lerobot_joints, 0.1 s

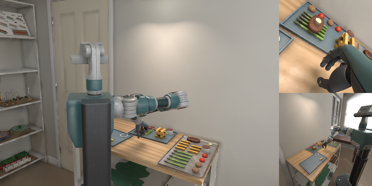R joints 95 77 -123 129 36 -80 116, 418 -333 67, 1 2 -100, 65 -76 -1, 24, tips 15 28 125, 24 66 125, 6 66 126, -10 41 65, -22 39 59. Torso joints 746. Base. Camera -922 28 691, 95 -24 -22, -24 -97 3
{"j1.pos": 94.8, "j2.pos": 77.2, "j3.pos": -123.3, "j4.pos": 129.0, "j5.pos": 35.8, "j6.pos": -79.5, "j7.pos": 115.8, "grip.pos": 25, "thumb_x.pos": 15.2, "thumb_y.pos": 27.6, "thumb_z.pos": 124.6, "index_x.pos": 24.0, "index_y.pos": 66.0, "index_z.pos": 125.4, "middle_x.pos": 6.1, "middle_y.pos": 66.3, "middle_z.pos": 125.6, "ring_x.pos": -10.2, "ring_y.pos": 40.8, "ring_z.pos": 65.3, "little_x.pos": -21.6, "little_y.pos": 39.0, "little_z.pos": 59.3, "t1.pos": 746.2, "forward.pos": 0.0, "left.pos": 0.0, "turn_left.pos": 0.0}

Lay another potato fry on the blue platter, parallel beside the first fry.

{"j1.pos": 95.3, "j2.pos": 91.0, "j3.pos": -122.8, "j4.pos": 128.0, "j5.pos": 33.4, "j6.pos": -71.7, "j7.pos": 103.0, "grip.pos": 24, "thumb_x.pos": 15.1, "thumb_y.pos": 27.7, "thumb_z.pos": 124.6, "index_x.pos": 24.0, "index_y.pos": 65.2, "index_z.pos": 125.4, "middle_x.pos": 6.0, "middle_y.pos": 66.3, "middle_z.pos": 125.5, "ring_x.pos": -10.2, "ring_y.pos": 39.8, "ring_z.pos": 65.8, "little_x.pos": -21.3, "little_y.pos": 39.0, "little_z.pos": 59.3, "t1.pos": 746.6, "forward.pos": 0.0, "left.pos": 0.1, "turn_left.pos": 0.0}
